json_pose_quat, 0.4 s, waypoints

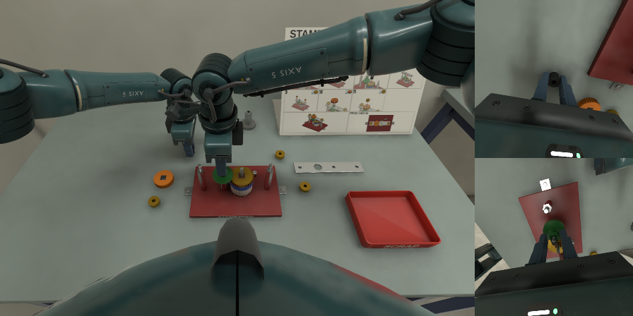R 423 34 111, 0 0 -100, 100 1 0, 26. L 556 138 17, -1 1 -100, -100 -1 1, 21. Base. Head 0 50. Camera 107 0 511, 64 0 -77, 0 -100 0
{"right": {"position": [0.423, 0.034, 0.111], "rotation": [0.002, -0.703, -0.711, 0.001], "gripper": 0.026}, "left": {"position": [0.556, 0.138, 0.017], "rotation": [0.001, 0.712, -0.702, -0.006], "gripper": 0.021}, "base": [0.000, 0.000, 0.000], "head": [0.000, 0.871]}

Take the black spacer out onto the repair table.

{"right": {"position": [0.423, 0.034, 0.108], "rotation": [0.002, -0.703, -0.711, 0.000], "gripper": 0.006}, "left": {"position": [0.556, 0.138, 0.015], "rotation": [0.000, 0.713, -0.702, -0.003], "gripper": 0.032}}
